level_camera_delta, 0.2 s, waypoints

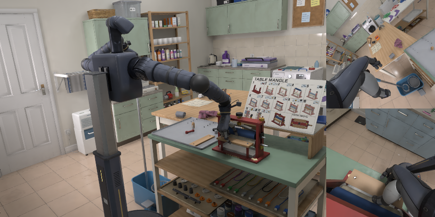R 346 585 1400, 45 89 6, -68 39 -63, 38, tips 15 9 124, 15 82 125, 6 44 70, -10 41 61, -22 40 55. L -242 189 2082, 0 100 0, -74 0 -67, 75, tips 15 -2 125, 24 -92 125, 6 -92 126, -10 -40 66, -21 -40 59. Base. Camera 701, -2 26 97, 100 8 0

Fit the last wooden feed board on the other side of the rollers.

R499495499500500500499t500501500i500500500m500499503r500500501l501498503 L500500500500500500501t500500500i500500500m500500500r500500500l500500499 B500500500
